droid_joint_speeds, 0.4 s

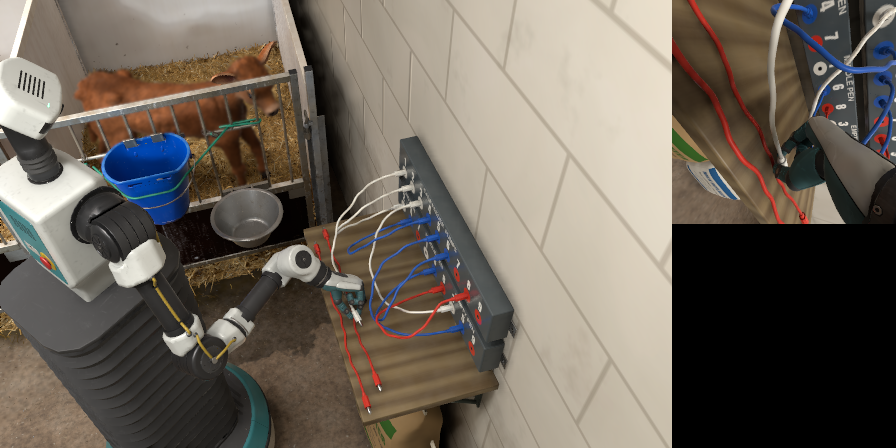R joints -8 25 104 -19 -76 26, 357 -475 21, -22 -47 -86, 90 -44 1, 2, tips 15 34 124, 17 57 125, 6 44 66, -9 40 58, -21 40 53. Torso joints 427. Base. Camera -338 -1050 1350, 50 45 -74, 62 -79 -5

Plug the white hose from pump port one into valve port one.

[-0.03, 0.15, 0.45, 0.21, -0.19, -0.41, 1.00, 0.000, 0.000, 0.000, 0.000, 0.000, 0.000, 0.000, 0.001, -0.006, -0.001, 0.006, -0.005, -0.001, 0.003, -0.002, 0.000, 0.000, 0.000, 0.000]
